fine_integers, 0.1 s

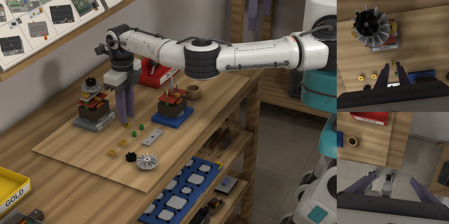R 355 -153 205, 0 0 -100, 0 -100 0, 128. L 585 340 47, 0 0 -100, -4 -100 0, 26. Base. Camera -198 1517 955, 40 -74 -54, -89 -46 -3
35508,-15332,20473,-31414,21,4,12800,58506,33955,4701,31367,-600,32,2642,0,0,0

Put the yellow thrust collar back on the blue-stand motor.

35509,-15307,20467,-31414,19,5,12800,58507,33955,4101,31366,-619,29,2642,6,0,-1
